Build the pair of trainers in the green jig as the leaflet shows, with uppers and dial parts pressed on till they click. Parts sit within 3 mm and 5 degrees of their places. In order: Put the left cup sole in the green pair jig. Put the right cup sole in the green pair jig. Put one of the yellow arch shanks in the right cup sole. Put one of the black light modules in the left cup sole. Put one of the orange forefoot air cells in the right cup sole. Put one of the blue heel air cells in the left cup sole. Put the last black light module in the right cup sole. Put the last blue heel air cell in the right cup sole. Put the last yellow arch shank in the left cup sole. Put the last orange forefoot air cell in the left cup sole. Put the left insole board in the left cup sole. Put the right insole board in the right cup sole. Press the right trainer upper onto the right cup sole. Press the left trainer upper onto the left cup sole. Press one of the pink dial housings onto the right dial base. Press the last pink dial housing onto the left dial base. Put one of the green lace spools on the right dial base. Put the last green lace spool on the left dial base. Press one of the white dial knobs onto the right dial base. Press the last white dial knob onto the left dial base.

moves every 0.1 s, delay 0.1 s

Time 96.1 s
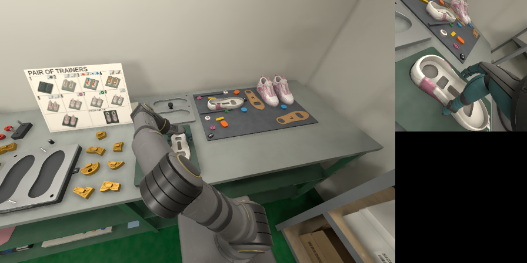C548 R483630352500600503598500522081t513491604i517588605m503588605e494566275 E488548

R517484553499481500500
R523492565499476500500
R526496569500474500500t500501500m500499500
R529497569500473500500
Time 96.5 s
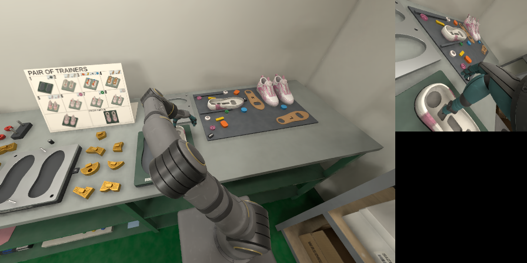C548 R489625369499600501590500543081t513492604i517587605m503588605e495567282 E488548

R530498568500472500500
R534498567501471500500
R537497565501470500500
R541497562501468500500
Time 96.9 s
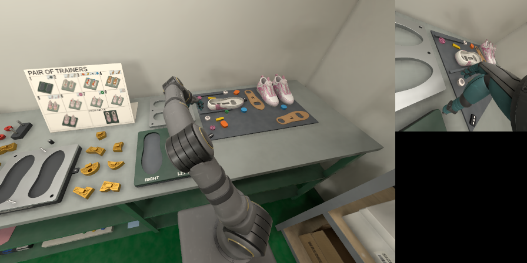C548 R499625394500600500571500571081t513493604i517587604m503587605e500569295 E488548

R545497559500467501500
R550497555500465501500
R556497550501464501500
R561496541501463500500
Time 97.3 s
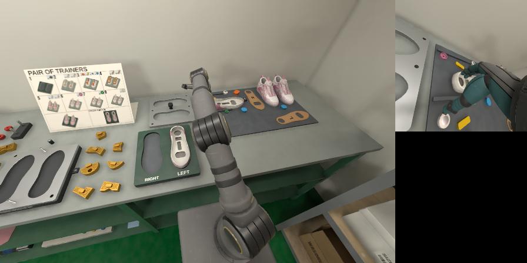C548 R515624414500600498536502593081t513493604i517587604m503587605e513573309 E488548

R564497533501464500500
R562501524501466501500
R556507517501470501500
R538513510502480501500
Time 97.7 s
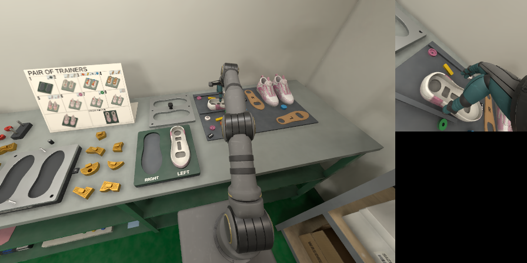C548 R537624425501600498494502600081t513493604i517587604m503587605e533580321 E488548

R519516505
R505511502
hold
R500501500
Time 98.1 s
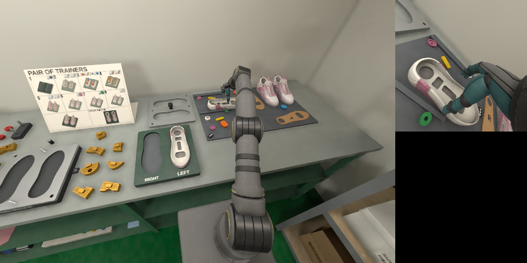C548 R544628427501600500481500598081t513493604i517587604m503587605e542587325 E488548

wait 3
R500500500
R499500500
R499500499
hold
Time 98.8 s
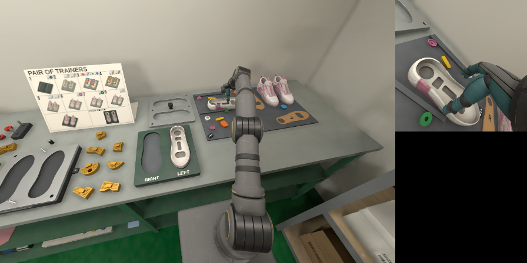C548 R544628427500600500481500598081t513493604i517587604m503587605e541587325 E488548

hold
R500500500
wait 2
R500508500
R500517500
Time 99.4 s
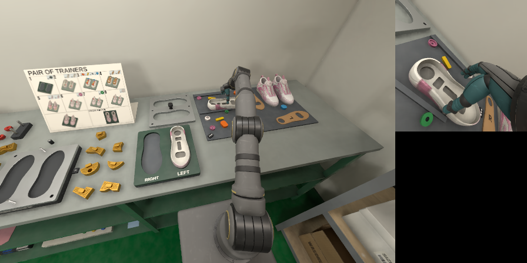C548 R544629427500600500481500598081t513493604i517587604m503587605e541587324 E488548

R500523500499499501500
R500522500
R501515500
R500507500
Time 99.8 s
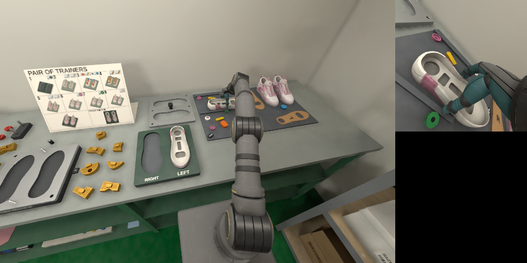C548 R543636427500600499480501598081t513493604i517587604m503587605e541587325 E488548

hold
Rt500506501i500494501m500497500
Rt500508501i500492501m500495500
Rm500495500
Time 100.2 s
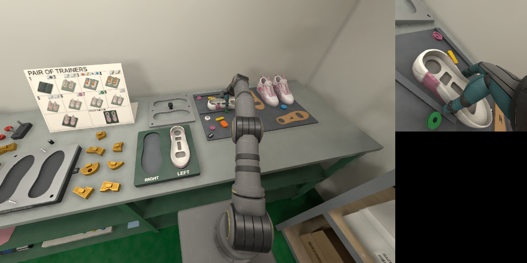C548 R543637427500600499480501598077t513495604i517584605m503585605e542588325 E488548

Rt500505500i501495500m500495500
Rt500499500i501500500m500495500
Rt500503500i500498500m500499500
Rt500509501i500496501m500499500
hold
Rt500509501i500495501m500497500
hold
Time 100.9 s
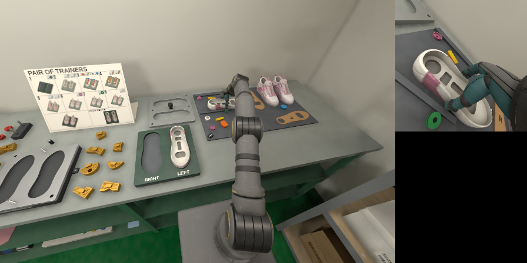C548 R543637427500600499480501598068t513500605i518579606m503582605e542587325 E488548

hold
R500496500
R500490500
R500479500
R500472500
